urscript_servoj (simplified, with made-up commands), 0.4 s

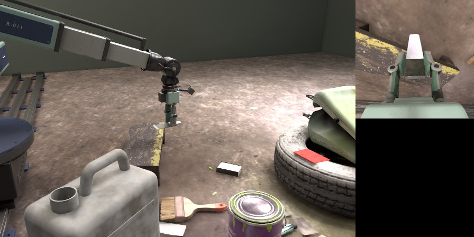R joints -4 71 135 135 0 -71 -3, 737 44 185, 0 1 -100, 11 -99 -1, 37. Torso joints 161. Base. Camera 363 -1138 654, 30 89 -35, 94 -33 -1
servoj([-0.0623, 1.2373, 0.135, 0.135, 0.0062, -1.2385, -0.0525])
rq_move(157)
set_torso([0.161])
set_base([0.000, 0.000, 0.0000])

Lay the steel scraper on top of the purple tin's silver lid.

servoj([0.0877, 1.2726, 0.146, 0.146, 0.0004, -1.2690, -0.1940])
rq_move(164)
